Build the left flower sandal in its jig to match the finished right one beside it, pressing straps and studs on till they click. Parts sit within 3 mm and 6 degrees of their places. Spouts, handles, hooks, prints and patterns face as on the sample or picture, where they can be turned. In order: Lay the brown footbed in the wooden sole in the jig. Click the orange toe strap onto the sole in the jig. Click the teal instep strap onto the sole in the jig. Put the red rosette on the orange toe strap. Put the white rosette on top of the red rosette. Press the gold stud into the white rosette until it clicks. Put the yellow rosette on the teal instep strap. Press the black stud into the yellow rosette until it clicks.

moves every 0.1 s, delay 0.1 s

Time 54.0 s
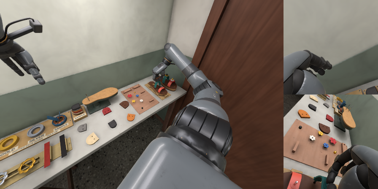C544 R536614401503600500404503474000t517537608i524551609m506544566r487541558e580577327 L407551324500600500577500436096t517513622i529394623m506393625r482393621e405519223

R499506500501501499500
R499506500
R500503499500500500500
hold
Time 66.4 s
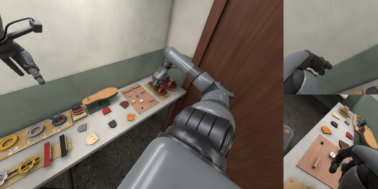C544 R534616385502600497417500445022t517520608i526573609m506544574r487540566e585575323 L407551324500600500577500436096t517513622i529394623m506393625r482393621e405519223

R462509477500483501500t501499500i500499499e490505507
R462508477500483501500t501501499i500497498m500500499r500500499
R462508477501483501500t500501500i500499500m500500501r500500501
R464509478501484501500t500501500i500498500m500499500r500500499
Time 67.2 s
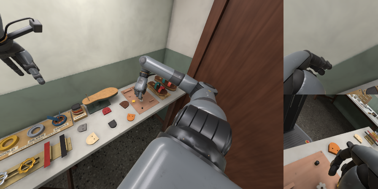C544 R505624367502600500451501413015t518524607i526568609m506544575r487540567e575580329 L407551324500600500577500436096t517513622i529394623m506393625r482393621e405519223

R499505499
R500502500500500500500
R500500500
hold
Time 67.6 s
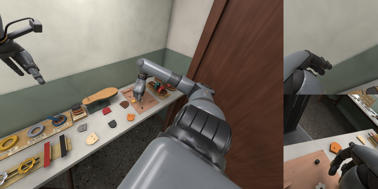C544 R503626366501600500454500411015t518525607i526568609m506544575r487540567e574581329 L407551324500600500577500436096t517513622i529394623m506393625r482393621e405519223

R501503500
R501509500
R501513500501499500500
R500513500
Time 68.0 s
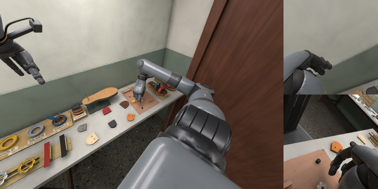C544 R503628366501600500454501411015t518525607i526568609m506544575r487540567e574582329 L407551324500600500577500436096t517513622i529394623m506393625r482393621e405519223

R500511500
R500509500
R500505500
hold
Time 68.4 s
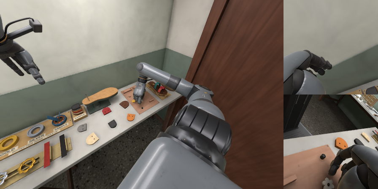C544 R504633366501600501455501411015t518525607i526568609m506544575r487540567e573583329 L407551324500600500577500436096t517513622i529394623m506393625r482393621e405519223

hold
Rt500502500i500497500
Rt500505500i500495500
Ri500495500
Ri500495500
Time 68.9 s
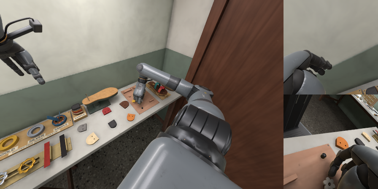C544 R504633366501600501455501411009t518528607i525564609m506544575r487540567e573583329 L407551324500600500577500436096t517513622i529394623m506393625r482393621e405519223

Ri500495500
Rt500497500i500497500
Rt500500499i500498498m500500499r500500499
Rt501503498i500497497m500500497r500500497
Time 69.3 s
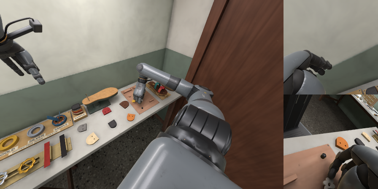C544 R504633366501600501455501411009t517527607i525560609m506544575r487540567e573583329 L407551324500600500577500436096t517513622i529394623m506393625r482393621e405519223

Rt501505499i500496498
Rt500503499i500497499m500500497r500500497
Rt500501500i500497500m500500497r500500497
Rm500500497r500500497
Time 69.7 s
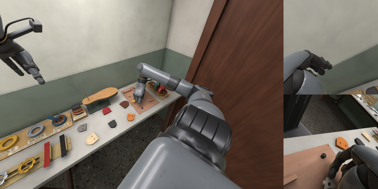C544 R504633366501600501455501411008t517528608i525561609m506544571r487541563e573583329 L407551324500600500577500436096t517513622i529394623m506393625r482393621e405519223

Rm500500497r500501498
hold
R500496500
R501492500
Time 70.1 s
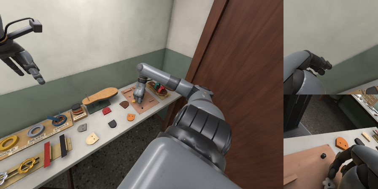C544 R504633366501600501455501411008t517528608i525560609m506544568r487541561e573583329 L407551324500600500577500436096t517513622i529394623m506393625r482393621e405519223

R503487501
R507484504500501500500
R517482510500503500500e510484500
R528481516499504500500e514473501
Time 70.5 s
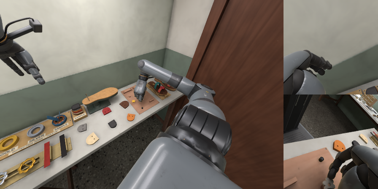C544 R506627367501600501454501411008t517528608i525560609m506544568r487541561e574581329 L407551324500600500577500436096t517513622i529394623m506393625r482393621e405519223

R535480521499504500500e514473499
R539481523500504500500e512474499
R540481523500504500500e511474498
R540481523500505500500e509470499
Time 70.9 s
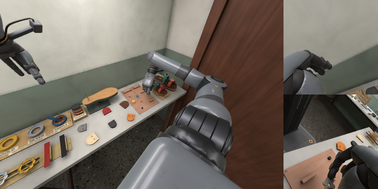C544 R523618378500600500448501415008t517528608i525560609m506544568r487541561e581568328 L407551324500600500577500436096t517513622i529394623m506393625r482393621e405519223

R539482523500505499500e505472500
R537483522500504499500e501481501
R531487518500503499500e499484502
R525492514500503500500t500502499e497484503 Le500502500
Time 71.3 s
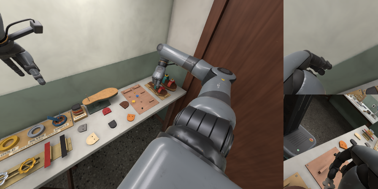C544 R537612386501600500443500418008t517528608i525560609m506544568r487541561e582561328 L407551324500600500577500436096t517513622i529394623m506393625r482393621e405520223

R516500510i500498499e498490503
R508506505500501499500e499500501
R503506502e499503501
hold
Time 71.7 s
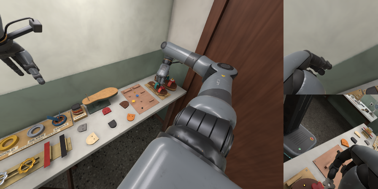C544 R543612389501600500441501420007t517528608i525560609m506544568r487541561e582556329 L407551324500600500577500436096t517513622i529394623m506393625r482393621e405520223

hold
hold
hold
R499508500499501497500
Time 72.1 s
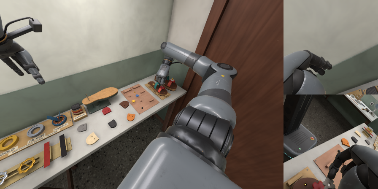C544 R543612389501600500441501420007t517528608i525560609m506544568r487541561e581556329 L407550324500600500577500436096t517513622i529394623m506393625r482393621e405519223

R499515500499501494500
R499515500499501494500
R499512500499501496500
R500509500
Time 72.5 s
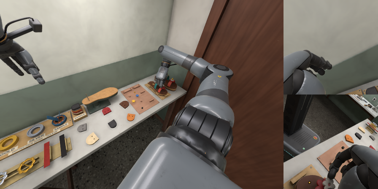C544 R543617389508600498440504420007t517528608i525560609m506544568r487541561e580558330 L407551324500600500577500436096t517513622i529394623m506393625r482393621e405519222

R500506499
R500505499
R500505500
R500503500
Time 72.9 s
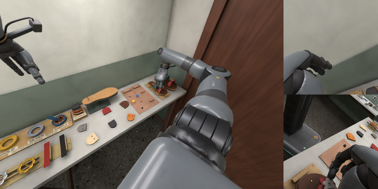C544 R543620389509600498439504421007t517528608i525560609m506544568r487541561e579560331 L407550324500600500577500436096t517513622i529394623m506393625r482393621e405519223

hold
hold
Rt501501499i500499499
R500500500t500500499i500499500
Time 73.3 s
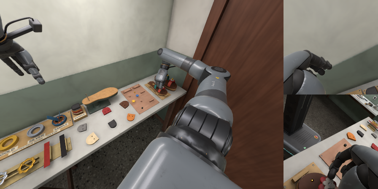C544 R543621389509600498439504421007t517528608i525560609m506544568r487541561e579561331 L407550324500600500577500436096t517513622i529394623m506393625r482393621e405519223

Rt500499500i500501500
Rt500498500i500502500
Rt500497500i500503500
Rt500495500i501507500m500500502r500500501
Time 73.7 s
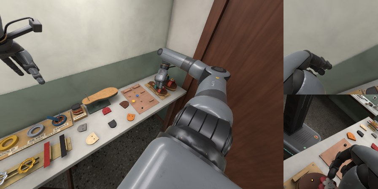C544 R543621389509600498439504421010t517526608i525562609m506544568r487541561e579561331 L407550324500600500577500436096t517513622i529394623m506393625r482393621e405519223

Rt500497500m500500504r500499503
Rt500499500m500500505r500499504
Rt500501500m500500504r500499504
hold
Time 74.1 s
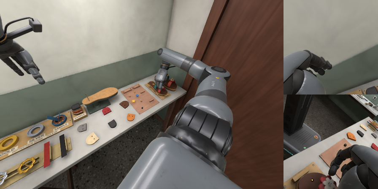C544 R543621389509600498439504421016t517524608i526568609m506544573r487540564e579561331 L407550324500600500577500436096t517513622i529394623m506393625r482393621e405519223

Rm500500502
Rr500500501
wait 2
R500497500
R500492500
R500484500500502500500
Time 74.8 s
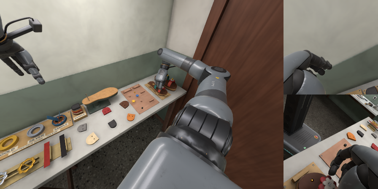C544 R543620389509600498439504421015t517524608i526568609m506544575r487540567e579560331 L407550324500600500577500436096t517513622i529394623m506393625r482393621e405519223

R499477499500504501500
R494476499500506502500
R486482500500507502500e501490500
R475492501500509502500t500503500i500498500
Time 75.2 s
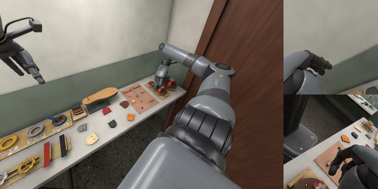C544 R541611389507600498434503425015t517524608i526568609m506544575r487540567e580556330 L407550324500600500577500436096t517513622i529394623m506393625r482393621e405519223

R464501501500510502500t501503499i500497499m500500499r500500499
R457510501500512503500t500502500i500498500m500499500r500501500
R453513501500513504500t500499500i500499500m500499500r500501500
R453514501500513504500t500502499i500497499m500500499r500500499
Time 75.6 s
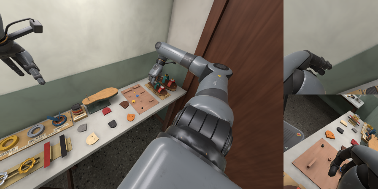C544 R526613390504600497423501436012t517527607i526566609m506543575r487541566e578560332 L407551324500600500577500436096t517513622i529394623m506393625r482393621e405520223

R452515500500513504500t500501500i500499500m500501500r500499500
R452515501500513503500i500498500m500500499e489514505
R452515501500513503500t500501501i500500501m500500501r500500501e488514505
R456515501500512504500t500501500i500499500e489514504
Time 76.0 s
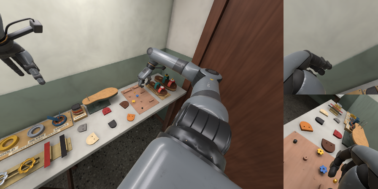C544 R505619390499600496412497452010t517528607i525564609m506544574r487540566e572567335 L407551324500600500577500436096t517513622i529394623m506393625r482393621e405520223

R462515500501511504500t500501500i500501500
R473514500501509503500
R485515500501505502500
R494512500500503501500
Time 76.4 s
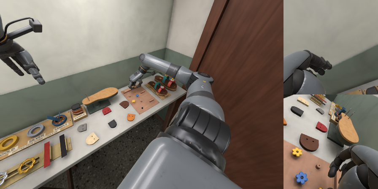C544 R491625390494600497407494465009t517529607i526564609m506544575r487540567e569572335 L407551324500600500577500436096t517513622i529394623m506393625r482393621e405519223

hold
Ri500499500
R501500500
hold
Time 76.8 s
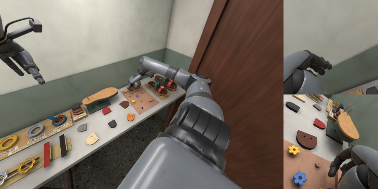C544 R490628390494600496406493466009t517529608i526564609m506544575r487540567e569572335 L407551324500600500577500436096t517513622i529394623m506393625r482393621e405519223

R500503500
R500509500501499500500
R500513500
R500513500
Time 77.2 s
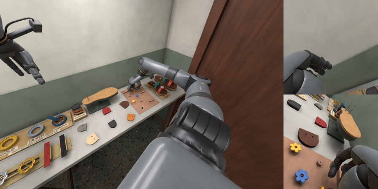C544 R490631390494600497406493466009t517529608i525564609m506544575r487540567e569574335 L407551324500600500577500436096t517513622i529394623m506393625r482393621e405519223

R500511501
R500509500
R500506500
hold
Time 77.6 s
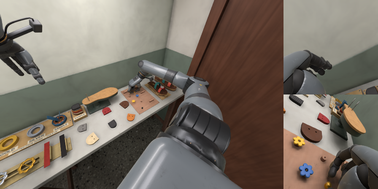C544 R490635390494600497406493466009t517529608i525564609m506544575r487540567e568576335 L407551324500600500577500436096t517513622i529394623m506393625r482393621e405519223

hold
Rt500502500i500497500
Rt500504500i500495500
hold
Rt500503500i500495500
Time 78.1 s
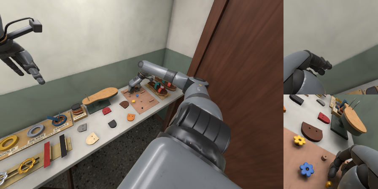C544 R490635391494600497406493466006t517530608i525561609m506544575r487540567e568576335 L407551324500600500577500436096t517513622i529394623m506393625r482393621e405519223

Rt500502500i500495500
Rt500502500i500495500
Rt500499500i500499500
Rt500501499i500498499m500500499r500500499
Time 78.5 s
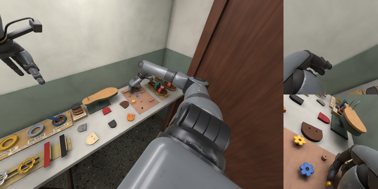C544 R490635391494600497406493466000t517533608i525556609m506544575r487540567e568576335 L407551324500600500577500436096t517513622i529394623m506393625r482393621e405519223

Rt501503498i500498498m500500497r500500497
hold
Rt501504498i500496498m500500497r500500497
Rm500500497r500500497
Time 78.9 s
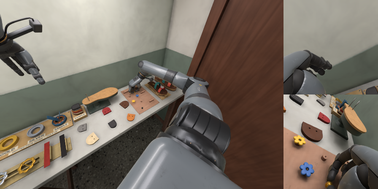C544 R490635391494600497406493466000t517533607i525555609m506544573r487540564e568576335 L407551324500600500577500436096t517513622i529394623m506393625r482393621e405519223

Rm500500497r500500497
R500499500m500500497r500500497
R500495500m500500497r500500497
R500491500m500500497r500501498
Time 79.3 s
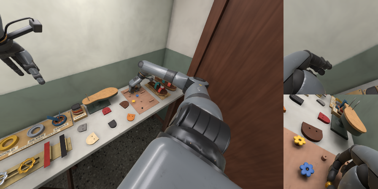C544 R490635391494600497406493466000t517533607i525555609m506544569r487540560e568576335 L407551324500600500577500436096t517513622i529394623m506393625r482393621e405519223

R502485499
R505481499
R516479499m500501499r500501499
R528478500
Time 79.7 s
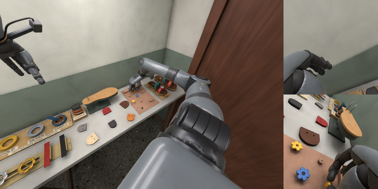C544 R492628390494600497406493466000t517533607i525555609m506544566r487541559e571572334 L407551324500600500577500436096t517513622i529394623m506393625r482393621e405519223

R538480500e523477490
R545481499
R548482499
R548483499
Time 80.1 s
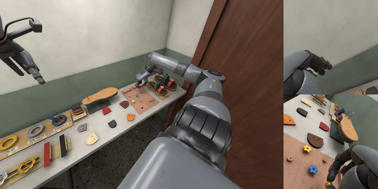C544 R509619390494600498406493466000t517533607i525555609m506545565r487542558e582562329 L407551324500600500577500436096t517513622i529394623m506393625r482393621e405519223

R547484499
R548484499
R547484499
R544487499
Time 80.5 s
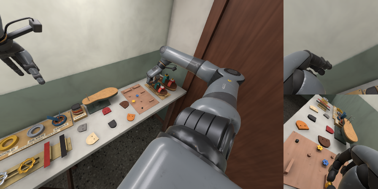C544 R529612390493600498406493466000t517533607i525555609m506545565r487542558e589560322 L407551324500600500577500436096t517513622i529394623m506393625r482393621e405519223

R536493500499501499500e508499492
R527501500e505498495
R515509500
R505513500
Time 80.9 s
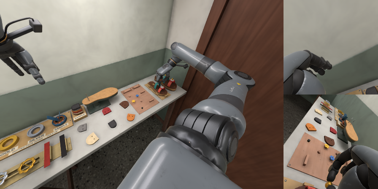C544 R542610390494600497406493467000t517533607i525555609m506545565r487542558e592560319 L407551324500600500577500436096t517513622i529394623m506393625r482393621e405520223

R500509500
R500504500
hold
hold
